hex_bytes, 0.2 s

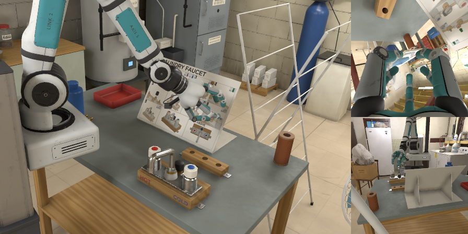R 160 507 1079, 76 59 27, 52 -80 30, 56, tips 0 -36 146, 34 -11 147, 21 29 147, -21 29 147, -34 -11 147. Base. Camera 1609, 3 45 89, 100 -6 0

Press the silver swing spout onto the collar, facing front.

done
